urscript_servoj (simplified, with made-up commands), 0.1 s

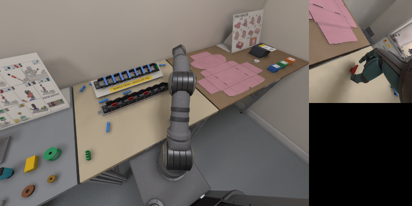R joints 29 40 -7 64 -26 98 125, 385 -326 886, 0 0 -100, -93 -36 0, 28, tips 12 12 104, 13 67 105, 5 37 62. Torso joints 410. Base. Head -27 52. Camera 7 123 1375, 55 -28 -78, -46 -89 0
servoj([0.5113, 0.6918, -0.1171, 1.1114, -0.4586, 1.7170, 2.1805])
rq_move(167)
set_thumb([0.012, 0.012, 0.104])
set_index([0.013, 0.067, 0.105])
set_middle([0.005, 0.037, 0.062])
set_torso([0.410])
set_base([0.000, 0.000, 0.0000])
set_head([-0.4772, 0.9017])

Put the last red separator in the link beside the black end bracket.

servoj([0.5096, 0.6982, -0.1182, 1.1377, -0.4550, 1.6874, 2.1957])
rq_move(190)
set_thumb([0.012, 0.016, 0.104])
set_index([0.013, 0.063, 0.105])
set_base([0.000, 0.000, 0.0004])
